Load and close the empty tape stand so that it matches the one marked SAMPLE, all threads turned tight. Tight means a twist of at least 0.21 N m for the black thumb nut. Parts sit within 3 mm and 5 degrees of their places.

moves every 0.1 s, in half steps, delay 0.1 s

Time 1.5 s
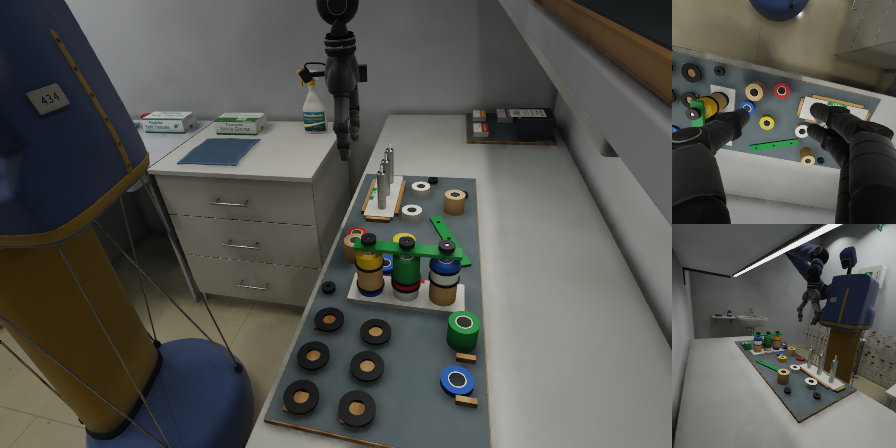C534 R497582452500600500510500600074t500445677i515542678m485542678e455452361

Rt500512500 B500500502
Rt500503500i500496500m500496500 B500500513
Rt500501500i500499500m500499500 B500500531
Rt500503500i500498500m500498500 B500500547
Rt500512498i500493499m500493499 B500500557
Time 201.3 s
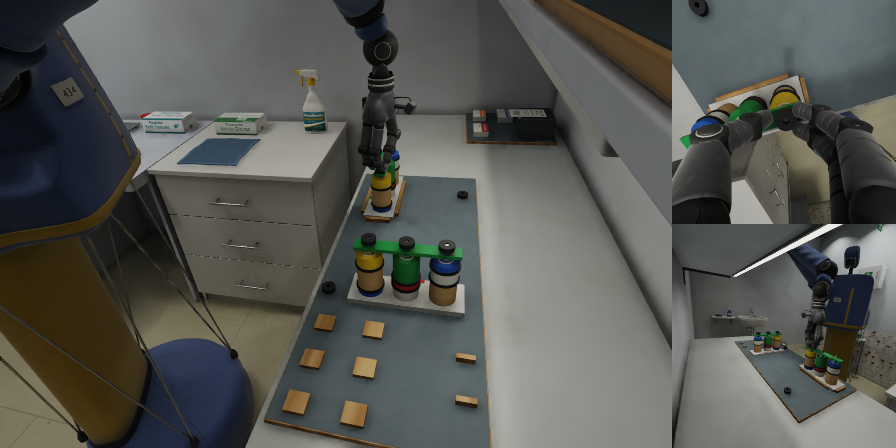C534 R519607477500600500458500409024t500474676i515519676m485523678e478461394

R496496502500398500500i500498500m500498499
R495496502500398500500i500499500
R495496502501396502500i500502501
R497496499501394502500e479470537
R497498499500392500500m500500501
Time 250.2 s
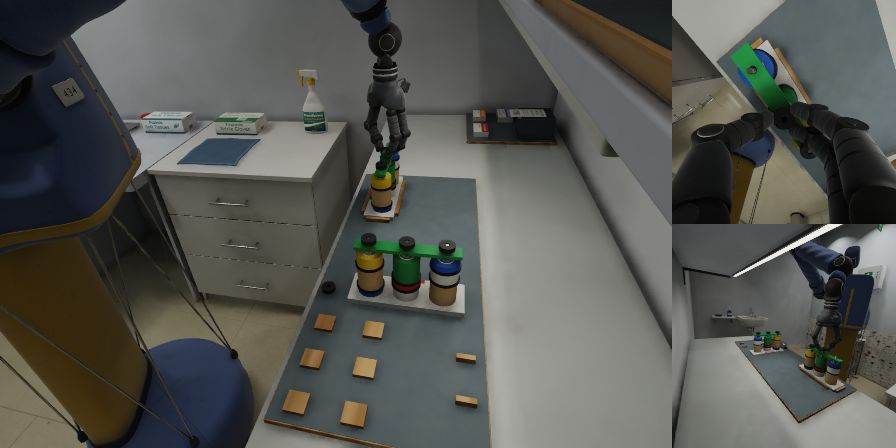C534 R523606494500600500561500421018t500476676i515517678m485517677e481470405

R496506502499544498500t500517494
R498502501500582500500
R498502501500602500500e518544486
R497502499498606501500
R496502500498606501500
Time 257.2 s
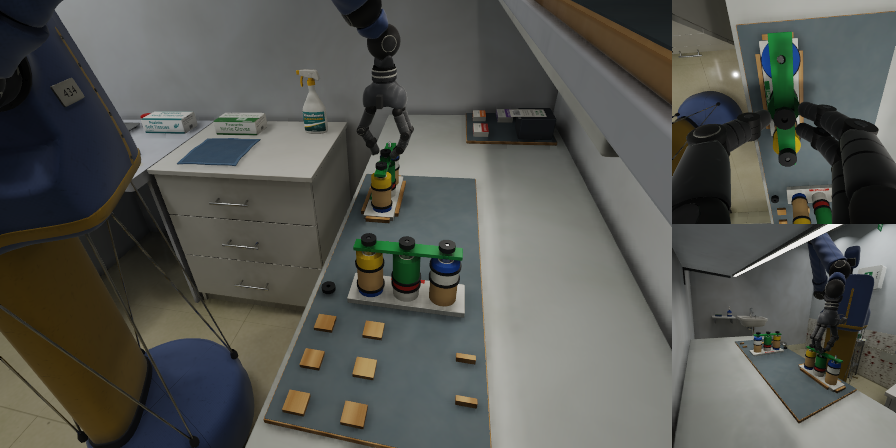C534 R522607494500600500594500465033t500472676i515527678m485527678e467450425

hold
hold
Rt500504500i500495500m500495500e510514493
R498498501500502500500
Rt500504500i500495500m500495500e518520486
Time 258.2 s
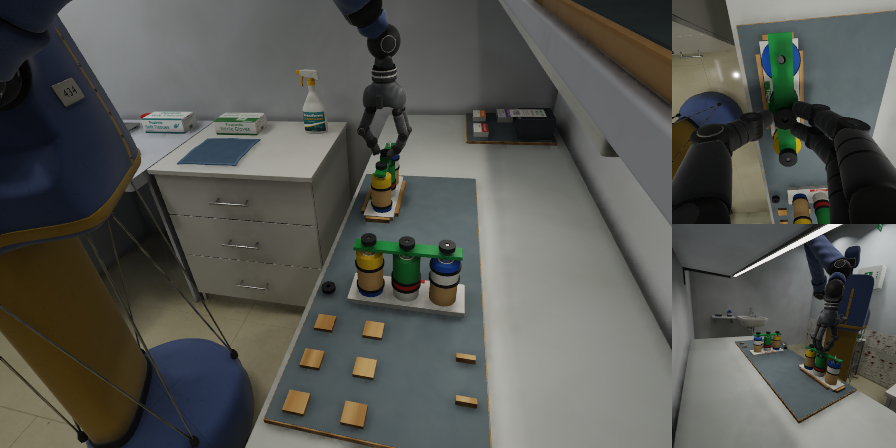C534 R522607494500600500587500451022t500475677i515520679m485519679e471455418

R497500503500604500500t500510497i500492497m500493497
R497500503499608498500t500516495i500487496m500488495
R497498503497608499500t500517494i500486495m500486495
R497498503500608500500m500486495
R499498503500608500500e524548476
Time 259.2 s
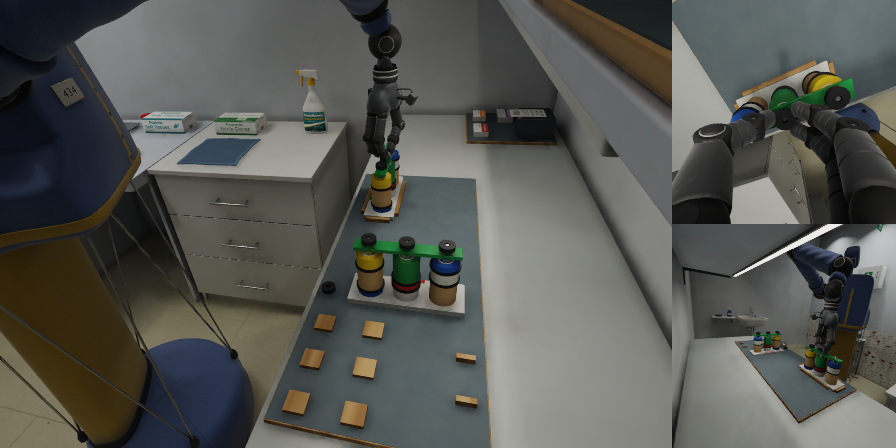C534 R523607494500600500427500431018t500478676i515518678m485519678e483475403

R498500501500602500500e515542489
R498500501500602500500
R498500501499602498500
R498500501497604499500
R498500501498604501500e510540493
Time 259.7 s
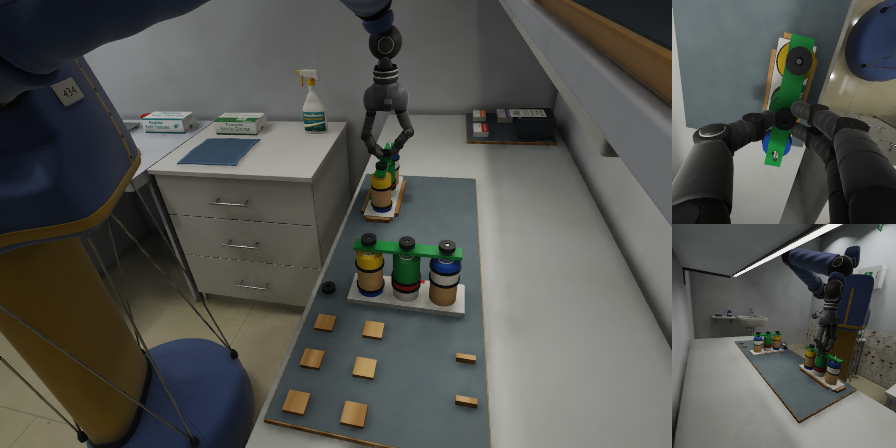C534 R523607494500600500404500530018t500478676i515518678m485519678e487487398

R498500501500602500500
R496500500499600498500
R496500500499598498500e508536494
R496500500497598499500
R496500500497598499500
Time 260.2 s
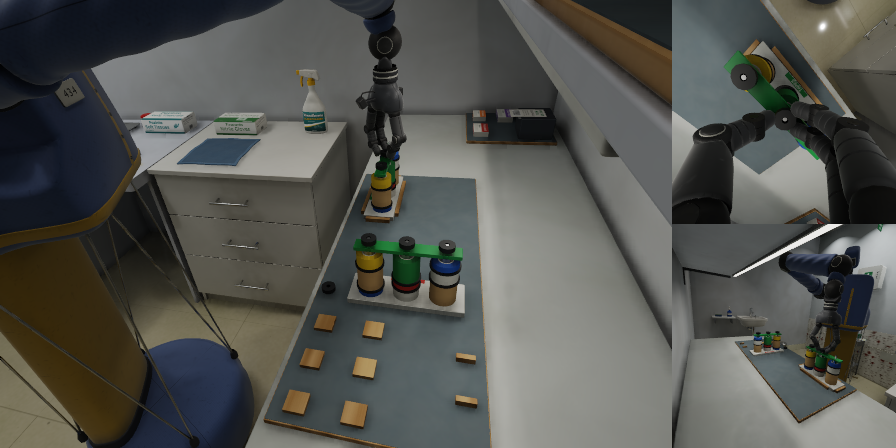C534 R523607494500600500458500591018t500478676i515518678m485519678e489494395

R496500500500598500500e507534495
R496500500500598500500
R496500500497598499500
R494500501497596499500e504526498
R494502501499590498500e502510504
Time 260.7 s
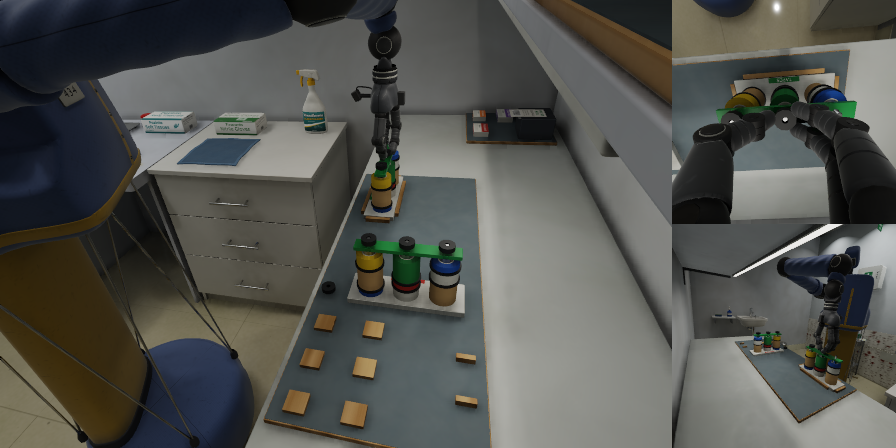C534 R523607494500600500546500589018t500478676i515518678m485519678e491502393

R494500501499588498500e499494503
R494500501498592501500
R494502501498596501500e503522501
R494502501500570500500
hold
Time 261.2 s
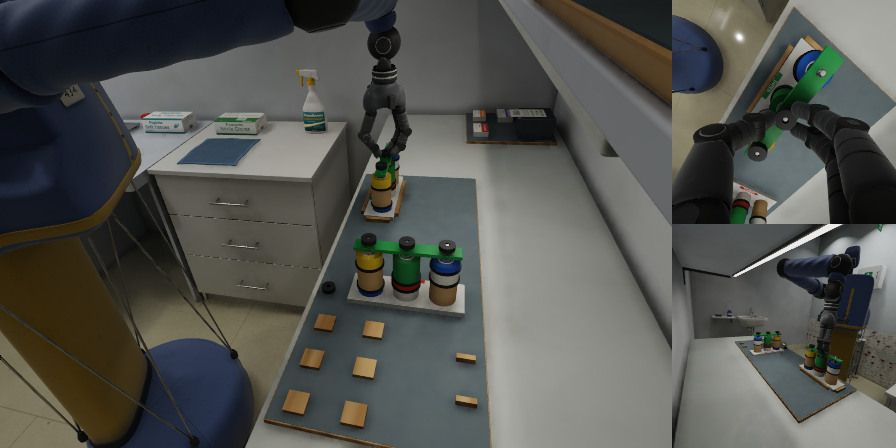C534 R522607494501600500598499521018t500478676i515518678m485519678e491505393

R494500501498506501500
hold
hold
Rt500513495i500487495m500487495e500496504
R496500500500496500500t500506498i500494498m500494498e498484505
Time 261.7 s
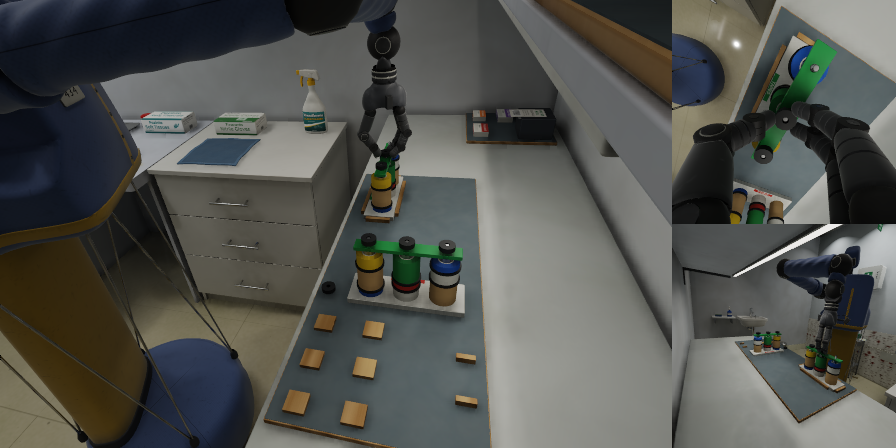C534 R522607494501600500598499517018t500478676i515518678m485519678e491505393

R496500500500494500500t500499500i500501500m500501500e497480508
R496500500500486500500t500498500i500501500m500502500e497480508
R497500499498454501500t500497500i500502500m500502500
R497498499501420502500t500496500i500503500m500503500
R497498499501402502500t500495500i500506500m500507500e494472507
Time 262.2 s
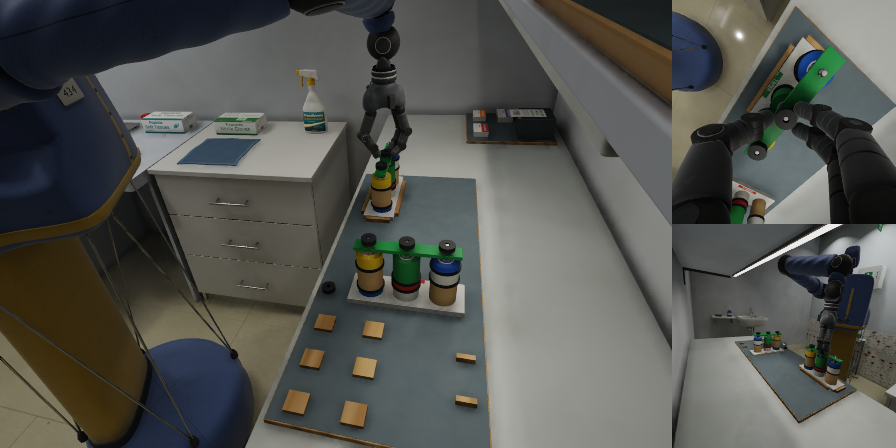C534 R522607494500600500592500540024t500476676i515522678m485522678e490499394

R500494500500400500500t500497500i500506499
R501494502500402500500m500503500
R501496502500402500500i500501500e493472510
R500496500500402500500
R500496500500400500500e492468517
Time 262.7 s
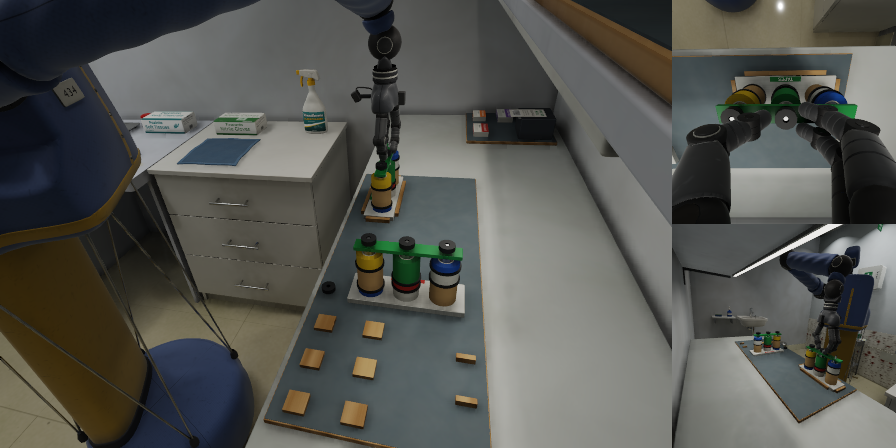C534 R523607493500600500514500599033t500472676i515528678m485528678e488489396

R499498503501398502500
R500496504500402500500
R499498503500410500500
R501496502500414500500
R501498502500410500500
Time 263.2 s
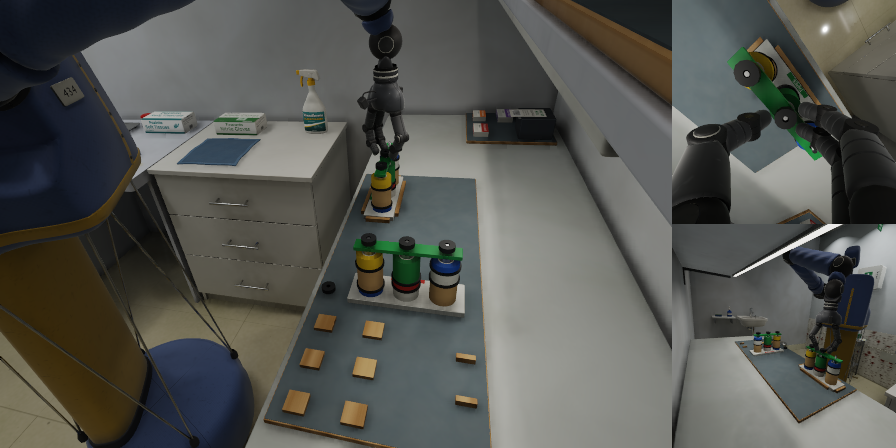C534 R523607494500600500433500574033t500472676i515527678m485527678e486481400

R500496504500402500500
R497496503500398500500
R497496503501398502500e486468523
R499496503501398502500
R497498503500396500500
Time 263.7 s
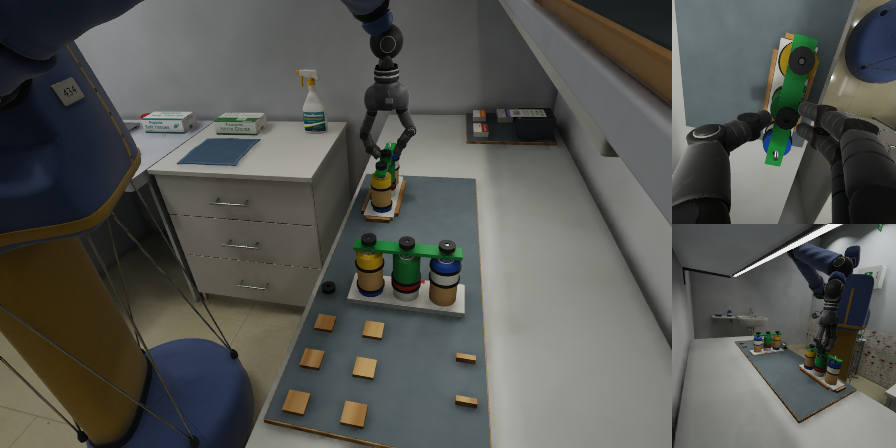C534 R523607494500600500401500490033t500472676i515527678m485527678e482472405

R497498503502394499500e482466530
R497496503500392500500
R495494504500392500500
R495496504500394500500
R496498502501394502500e477468536
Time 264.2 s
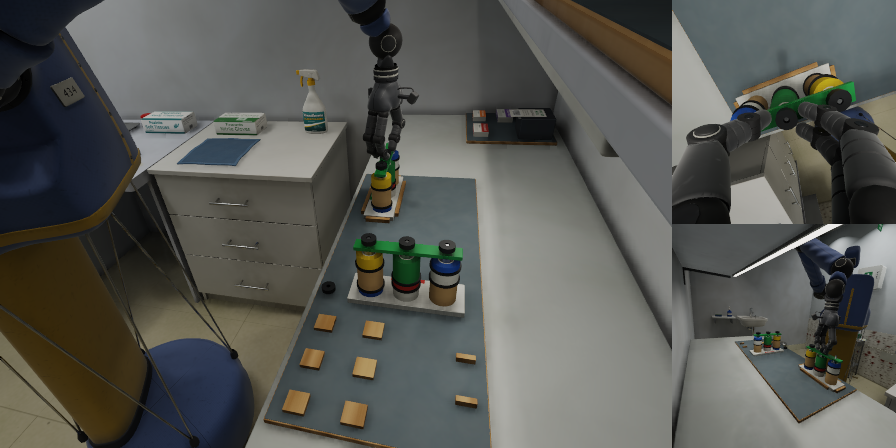C534 R523607495500600499446500416033t500472676i515527678m485527678e477463412

R496496502501392502500
R495496502502392499500
R496496500502396499500
R497498499500400500500
R497498499500404500500
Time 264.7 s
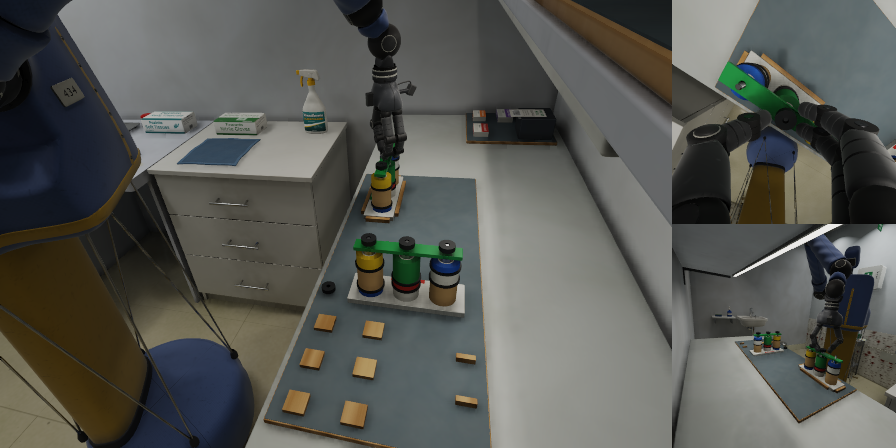C534 R523607495500600500540500409033t500472676i515527678m485527678e470453421

R496498502500406500500e490494522
R496498500500406500500e502504505
R496500500500420500500e506510499
R497498499500456500500
hold
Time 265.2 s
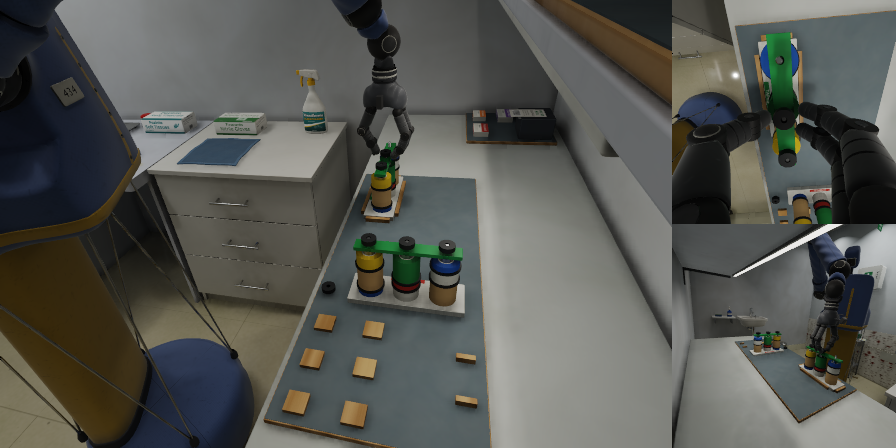C534 R522607494501600500594499465033t500472676i515527678m485527678e467450425

hold
R497498503
hold
Rt500501501i500497500m500497500
Rt500504501i500495500m500494500e510512498
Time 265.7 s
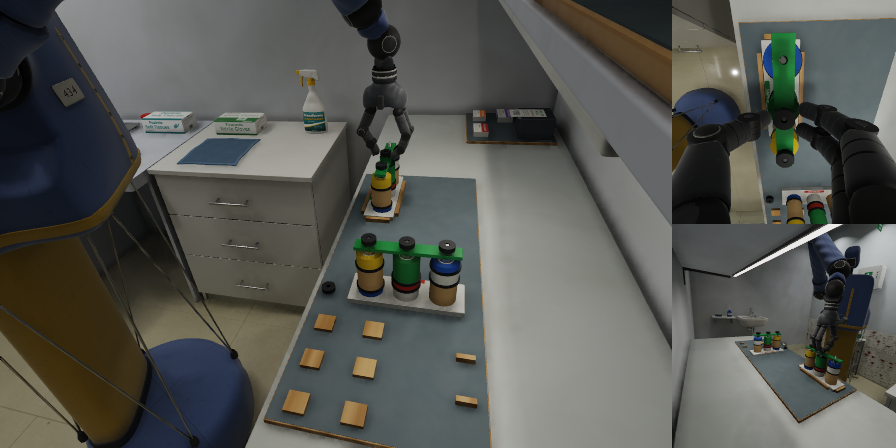C534 R522607494500600500594500467032t500472676i515527678m485527678e467450425

Rt500504500i500495500e514518492
R498498501500502500500t500506500i500495500m500494500e516520486
Rt500501500i500495500m500494500e516522486
R498498501500504500500i500495500m500494500e516520486
R498498501500508500500i500495500m500499499e517522488
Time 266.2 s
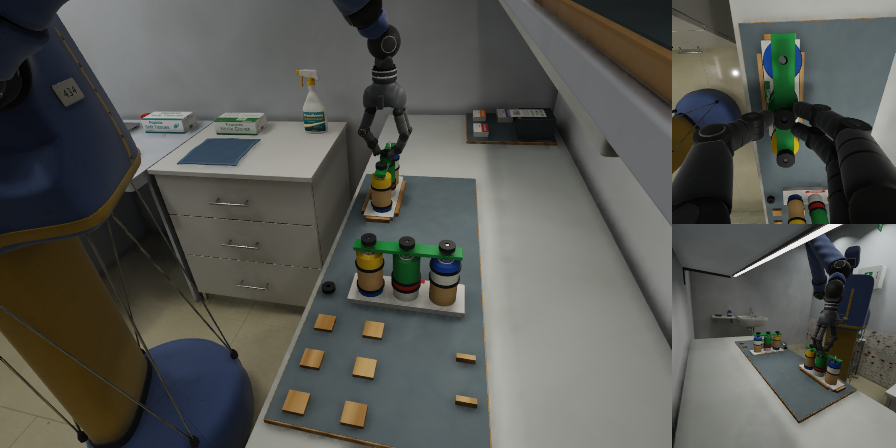C534 R522607494500600500594500465022t500475677i515519678m485519679e470453421

R496498502500540500500i500498500m500500499e522530481
R497500503500580500500t500508498i500497499m500494498
R497500503500602500500t500514495i500492497m500488496
R497498503500608500500t500519492i500488495m500483494
R500498504497608499500i500488495
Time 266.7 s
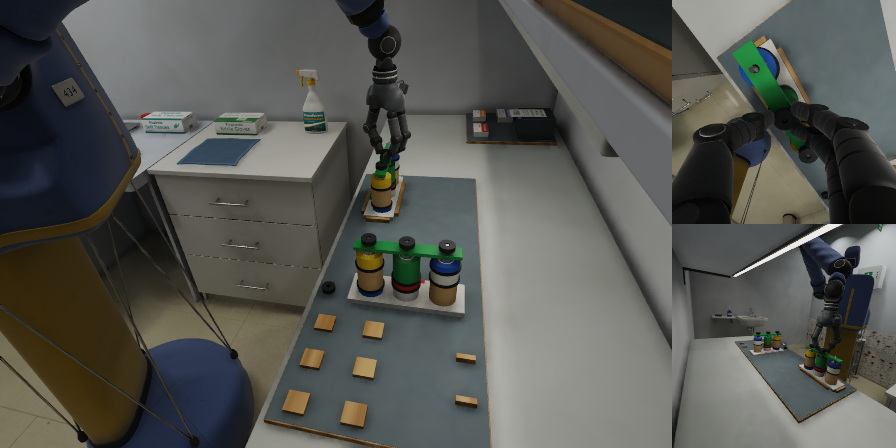C534 R522608494500600501558500418019t500477677i515518678m485519678e475459414

R499498503497608499500t500517493i500487495
R500498504499608498500e523544477
R499498503500606500500
R499498503500606500500
R501500502499606498500
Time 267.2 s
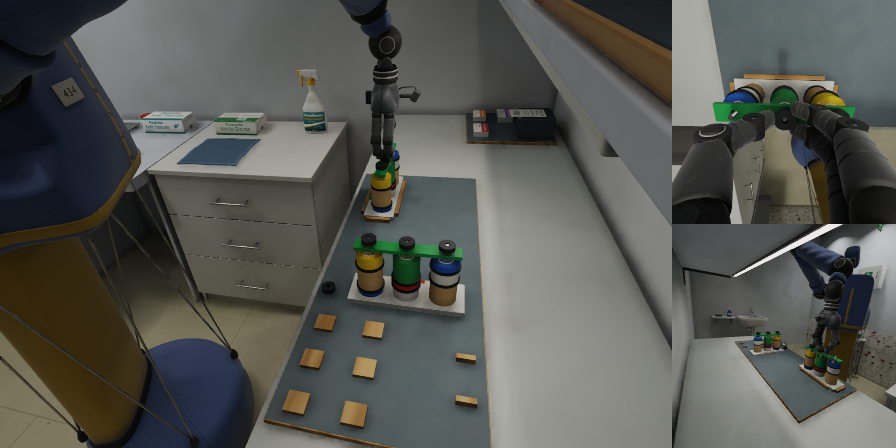C534 R523607494500600500453500412018t500478676i515518678m485519678e482473405

R501500502499604498500e518544486
R499498503499602498500
R501500502499602498500
R500500500500602500500e515544485
R500500500499602498500
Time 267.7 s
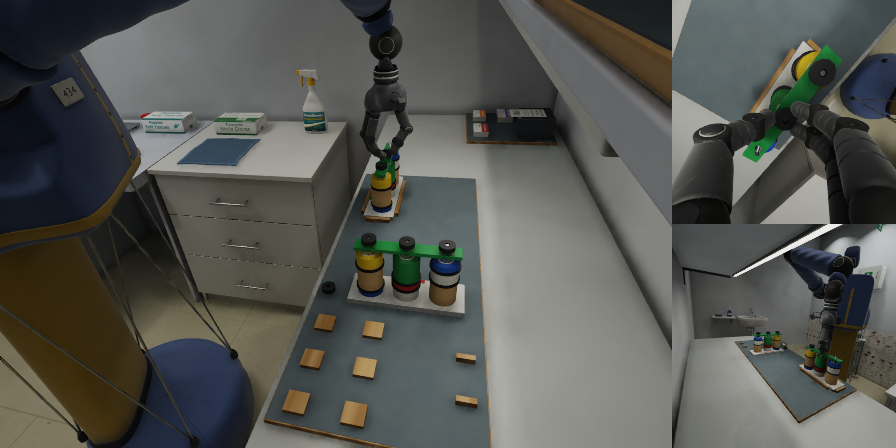C534 R523607494500600500401500488018t500478676i515518678m485519678e486483400

R498500501499602498500
R498500501499602498500e510540489
R498500501499602498500
R498500501499602498500
R497500499499600498500e508536494
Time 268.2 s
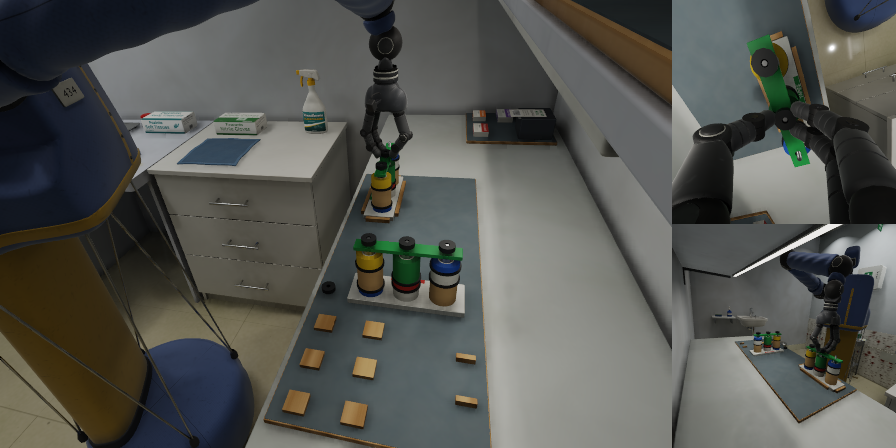C534 R523607494500600500426500567018t500478676i515518678m485519678e488491396

R497500499499598498500
R496500500497598499500
R496500500498598501500e505532498
R496500500500598500500
R496500500499598498500
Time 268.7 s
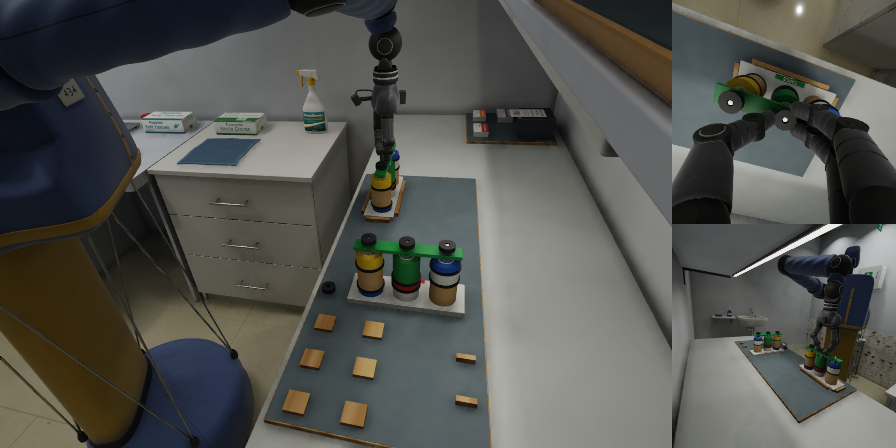C534 R523607494500600501517499598018t500478676i515518678m485519678e490501393

R496500500497596499500e504528505
R494500501497592499500e502514510
R495500502497588499500e499494507
R495500502498592501500e500500509
R495500502498596501500
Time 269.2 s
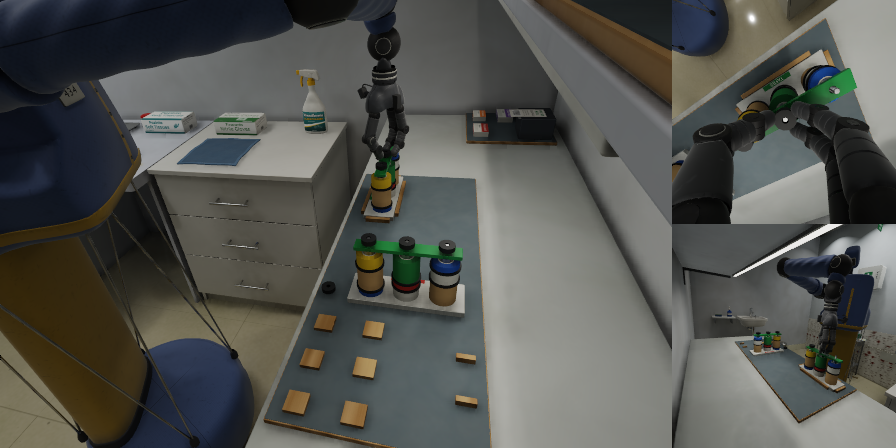C534 R523607494501600500582500558018t500478676i515518678m485519678e491503393

R494500501500574500500
R494500501500536500500
hold
R494500501498500501500
hold
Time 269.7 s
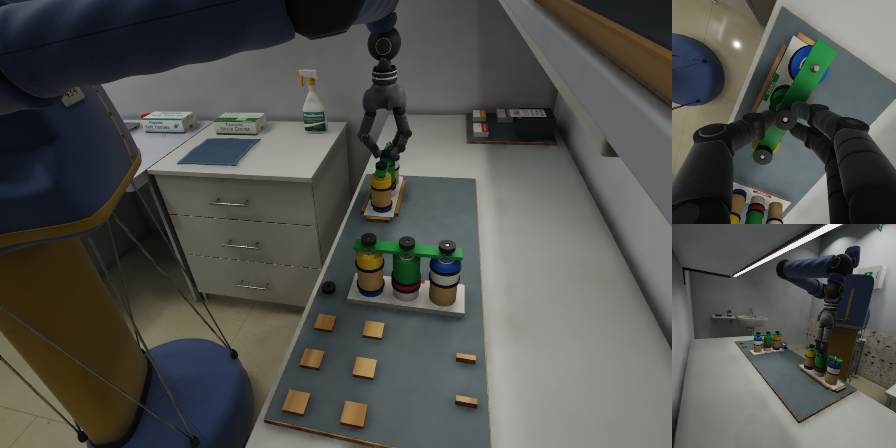C534 R523607494500600500598500518018t500478676i515518678m485519678e491506393

Rt500508497i500493497m500492497e500496509
R496500500t500499500i500499500m500499500e498484505
R496500500500496500500t500498500i500501500m500501500e498482510
R496500500500494500500t500497500i500502500m500502500e497480508
R496500500500472500500t500497500i500503500m500503500e497480508
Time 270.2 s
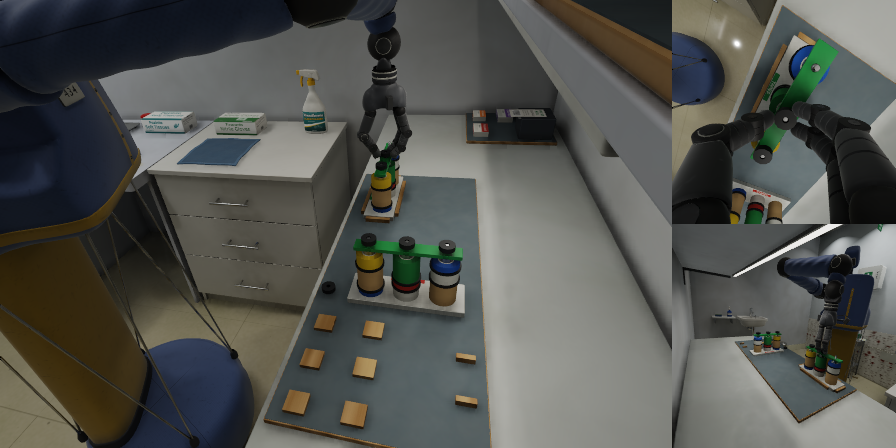C534 R522607494500600500598500519022t500476676i515520678m485521679e491503393

R497496499500434500500t500496500i500507500m500507500
R498494501500408500500i500507500m500507499e495472509
R500496500500400500500m500504500
R499496503501402502500i500502500m500501500e493468514
R501496502501402502500i500499500
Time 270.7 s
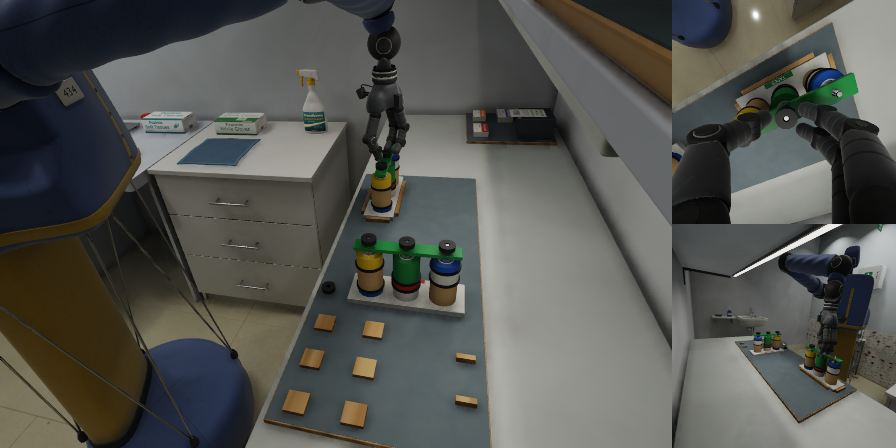C534 R523607493500600500557500582034t500472676i515528678m485528678e489493395

R500496500500402500500i500499500
R500498500500400500500
R499498503500398500500e492470517
R500496504500400500500
R499496503500406500500
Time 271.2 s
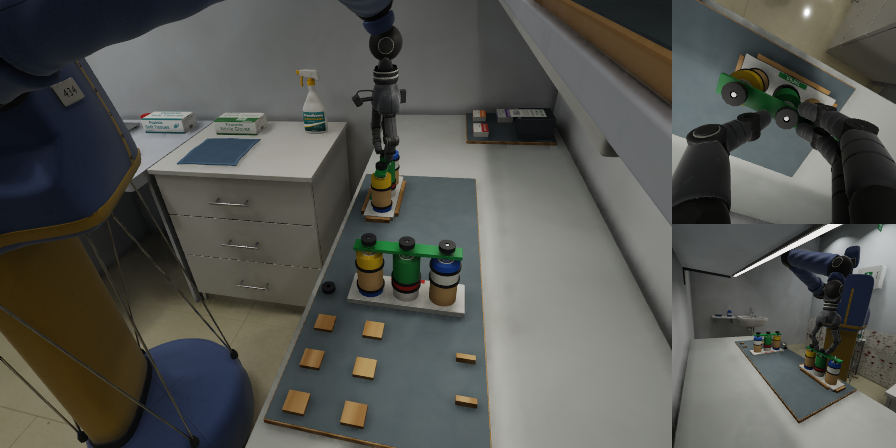C534 R523607494500600500477500597033t500472676i515527678m485527678e487487397

R501498502500412500500
R501496502500414500500
R499496503501408502500
R499496503501400502500
R498498505500396500500
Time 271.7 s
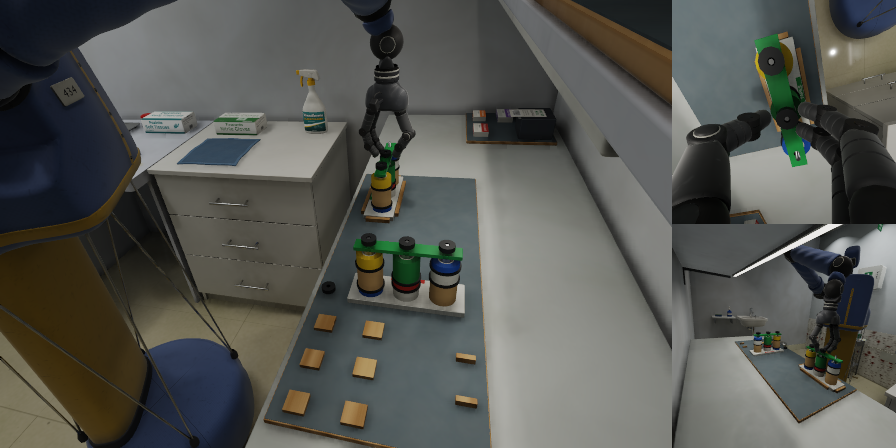C534 R524607494500600500407500537033t500472676i515527678m485527678e484477402

R498496505502398499500e484466524
R497496503502398499500
R497496503500394500500
R496496502500392500500
R497496503500392500500e480464533
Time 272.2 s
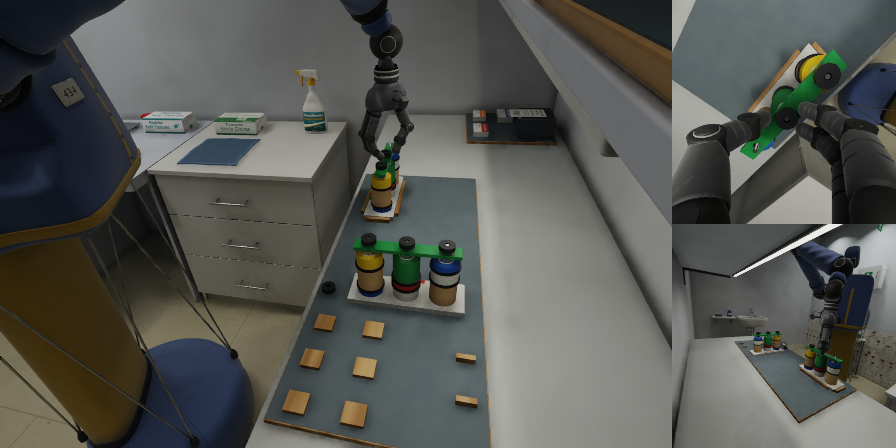C534 R523607495500600500418500443033t500472676i515527678m485527678e479467409

R496498502500394500500
R497496503500394500500e477464538
R495496502501392502500
R495496502501392502500
R496498500500394500500
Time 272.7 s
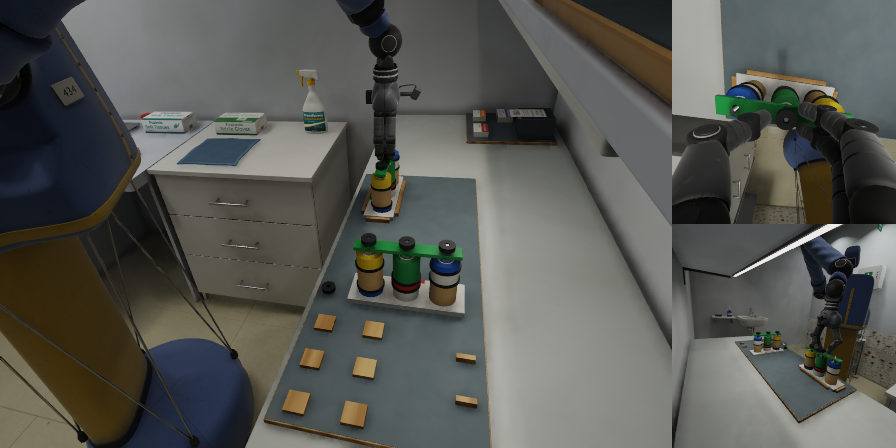C534 R523607495500600500503500400033t500472676i515527678m485527678e473456418

R497498499500398500500e472472541
R497498499500402500500
R496498502500404500500e487490525
R496498502501406502500e501502506
R497502497501410502500e504508500
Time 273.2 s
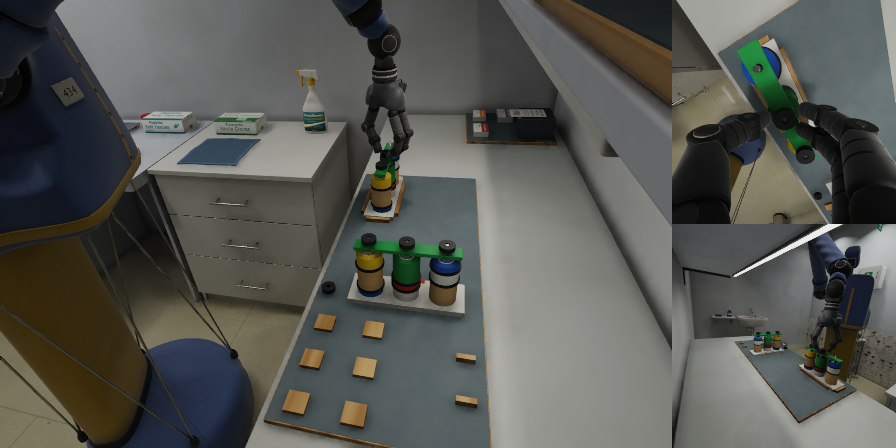C534 R522607495500600500581500442033t500472676i515527678m485527678e467450425

R497500499500438500500e504508500
R496498502500474500500
hold
hold
Rt500502500i500498500m500497500e509512496
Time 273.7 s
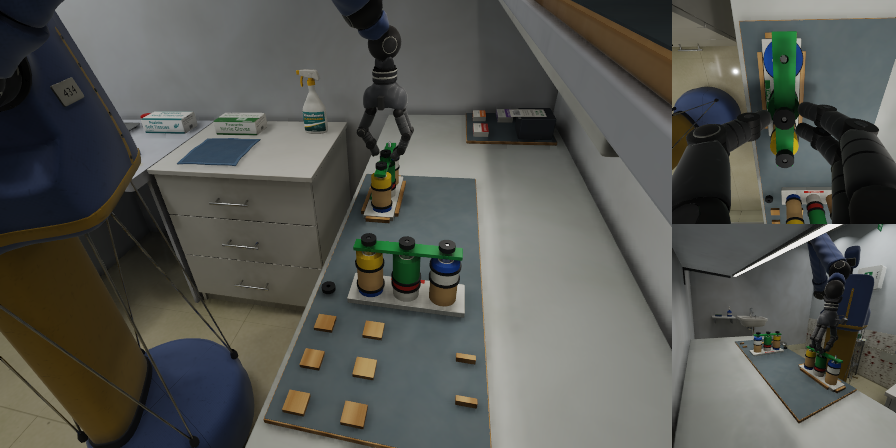C534 R522608494500600500594500467033t500472676i515527678m485527678e467450425

R498498501500502500500t500504500i500495500m500495500e513516490
R498498501m500495500e514518487
R498496501500504500500t500504500i500495500m500495500e515520485
R499496503499506498500t500499500i500495500m500495500e515520485
R499498503499514498500i500495500m500495500e516522486
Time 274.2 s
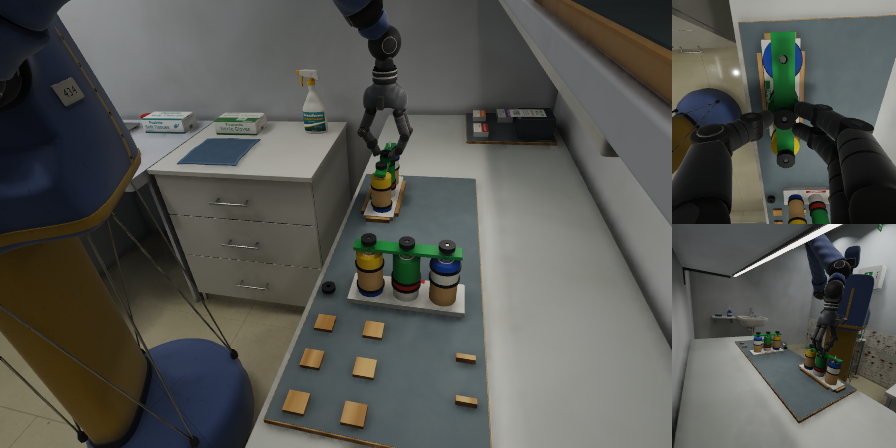C534 R522608494500600500594500465024t500475677i515522678m485521678e469452422

R497498503500548500500t500499500i500495500m500495500
R497498503500586500500i500495500m500499500
R499498503500604500500t500502500i500498500m500497499
R497500503500606500500t500509497i500495497m500492496
R496500502499608498500t500515495i500490496m500486495
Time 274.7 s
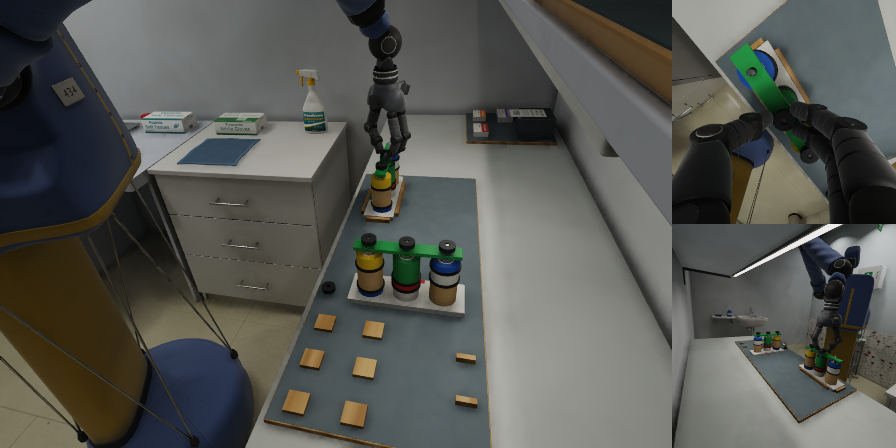C534 R523608495500600500546500411020t500476676i515516678m485520679e476462412

R497498503499608498500t500516494i500489495m500485494
R497498503500608500500i500489496m500485495e523546483
R497498503500608500500i500489496m500484495
R497498503500606500500
R497498503500604500500m500484494
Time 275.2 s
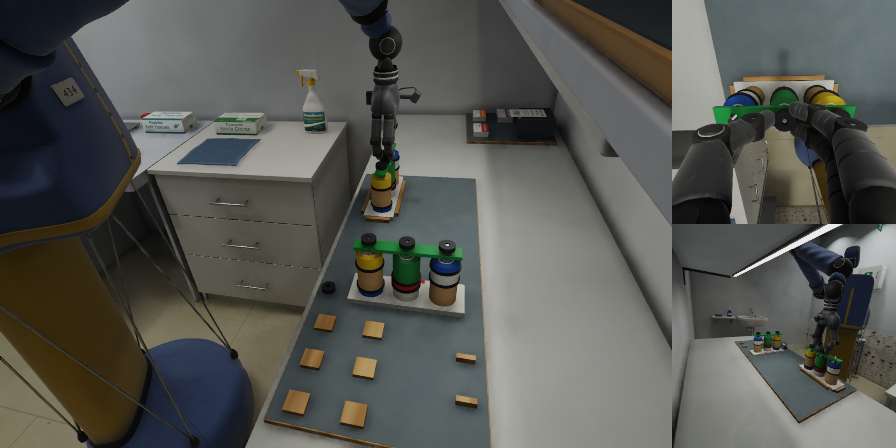C534 R523608494500600500450500414017t500478676i515515677m485519678e482473404

R498498505500604500500
R498498505499602498500e515542489
R500498504499602498500
R500498504499604498500
R500498504500604500500e513542490
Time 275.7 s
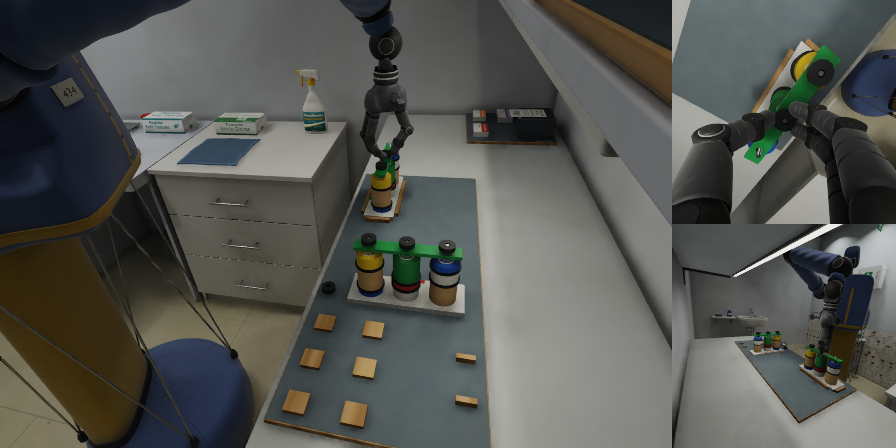C534 R523608494500600500400500492017t500478675i515516678m485519678e486484399

R499498503500602500500
R499498503499602498500
R499498503499602498500e510540493
R501498502499602498500
R502498504499602498500
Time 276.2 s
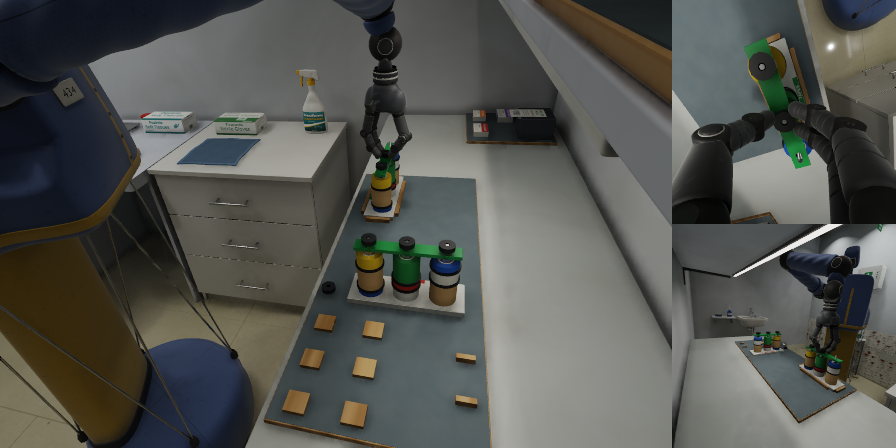C534 R522608493499600500434499575019t500477676i515511676m485527680e489493395

R504500505498602496500e506532499
R503502507497602497500t500515494i500498499
R502504505497600497500
R501504502497600499500t500507498i500498499m500483494e505530496
R498500496499600498500i500497500m500489497
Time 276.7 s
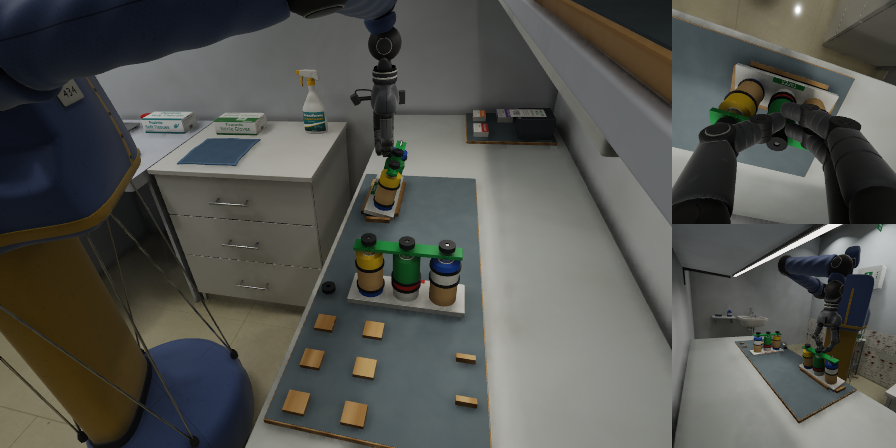C534 R523608494499600500520500598000t500491670i515505673m485509674e490501394

R497496497499594498500
R497500497497558499500t500504499i500496499m500492498
Ri500495498
Rt500505499i500495499
R498498501500500500500t500502500i500497500m500497500
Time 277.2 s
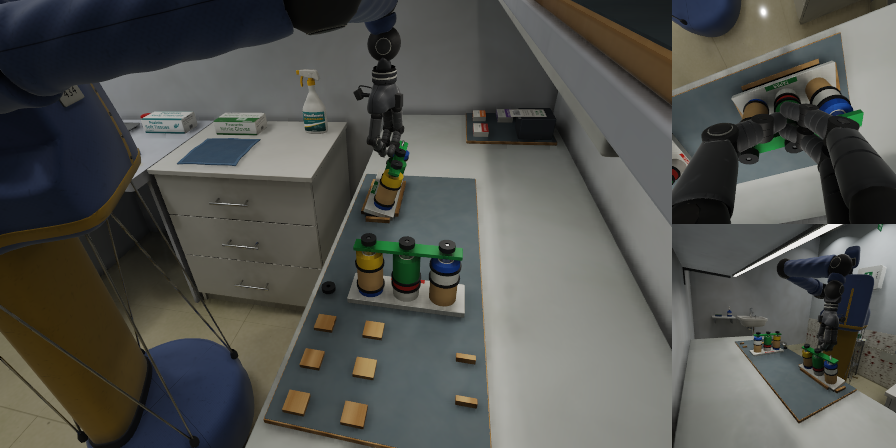C534 R522608494500600500560500580000t500492671i515504674m485504674e491505393

Rt500497502i500501501m500501501
R498498501t500493504i500504503m500504503
Rt500494503i500504502
Rm500503502
Rt500501500i500499500m500501501
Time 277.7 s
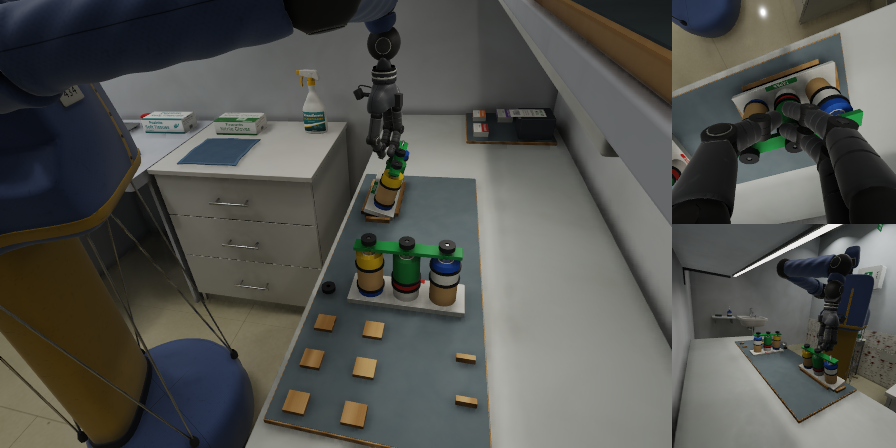C534 R522607494500600500561500580000t500485675i515508677m485505676e491505393

R495500502t500508497i500494498m500496499
R488500503t500514494i500489495m500492496e499490507
R485502505t500513494i500490495m500491496e497480508
R485500505t500507497i500494498m500494498e497480508
R484500503t500500501i500499500m500499500e498486505
R484500503t500495502i500503502m500503502e497482503
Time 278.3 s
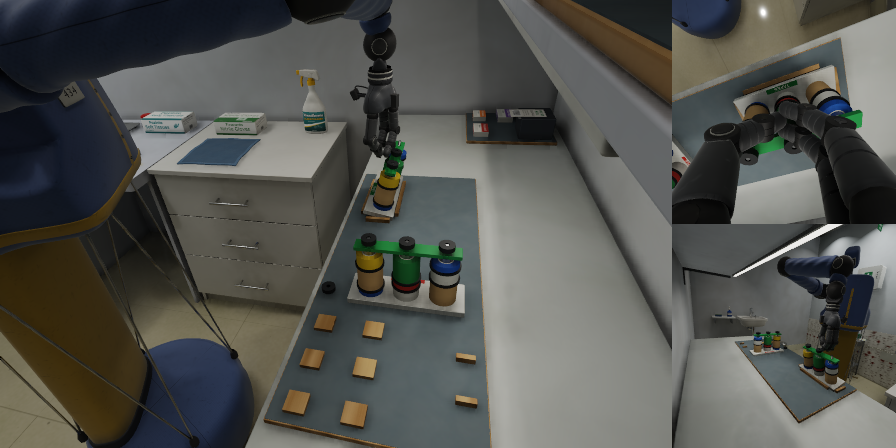C534 R519608495500600500560500580000t500492673i515503675m485502675e490501394

R485500505t500496502e496480506
R485500505t500498501e496480511
R483500505t500503499i500498499m500498500e497484508
R483498505t500510496i500492497m500493497e497484508
R483498505t500514494i500489495m500489495e496482511
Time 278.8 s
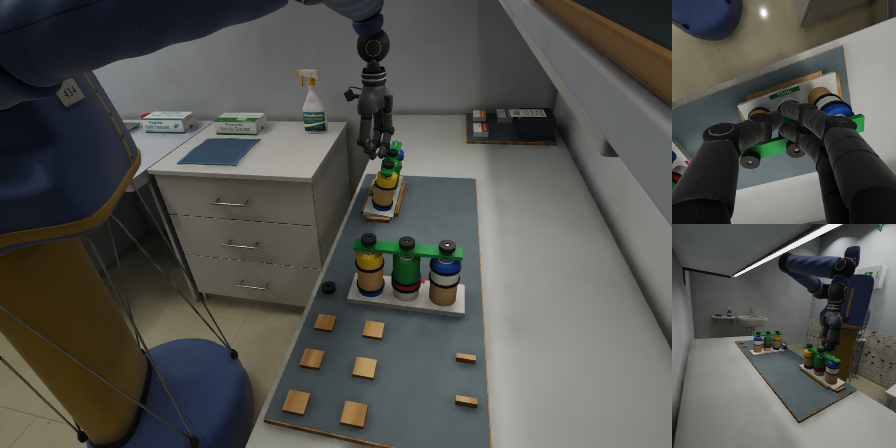C534 R515608495500600500560500580000t500489675i515504677m485504677e489494395

R483498505e495480509
R483498505t500505497i500496498m500496498e495480509
R483498505t500499500i500500501m500500501e496484511
R486500504t500497501i500502501m500502501e498492505
hold
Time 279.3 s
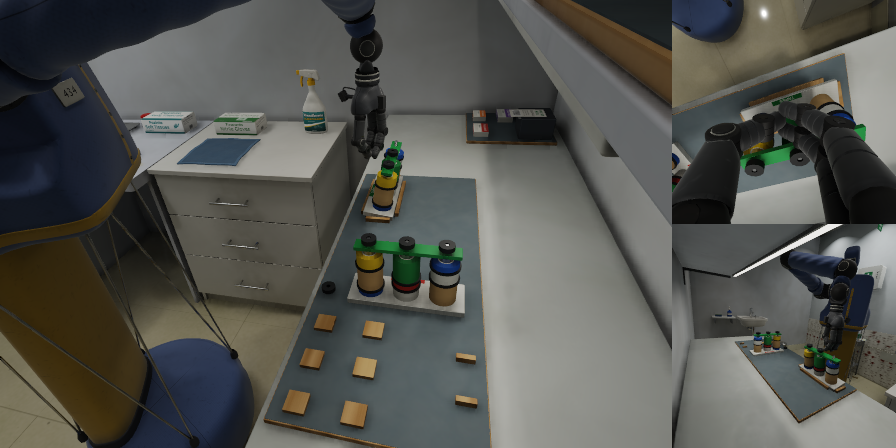C534 R511609497500600500560500580000t500490674i515503677m485503677e488489397

hold
R486506504499486498500
R476516506499472498500t500506498i500496498m500496498
R473522508500464500500t500512495i500491496m500491496
R476524506501464502500t500514494i500489495m500490495
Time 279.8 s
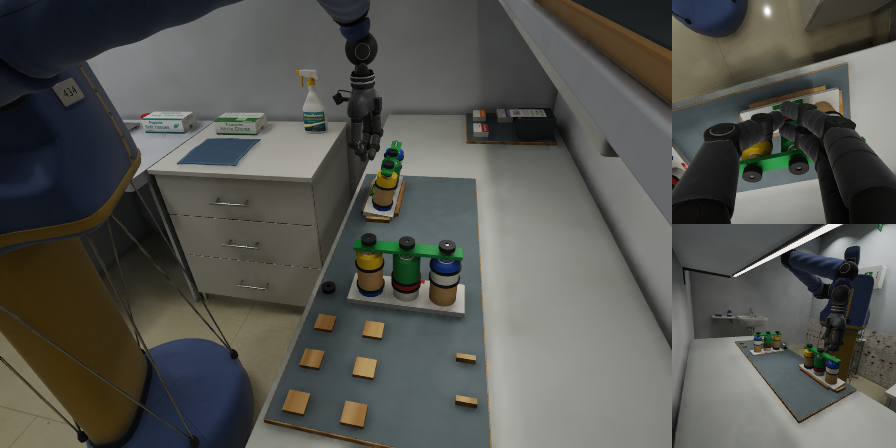C534 R509611497501600500552500586000t500490675i515504677m485504677e488489398

R480528504500464500500t500507497i500494498m500494498
R486534502500468500500t500501500i500499500m500499500
R488554503500480500500t500497501i500502501m500502501e506528513
R490576502t500498501e509548516
R493576503e509552516
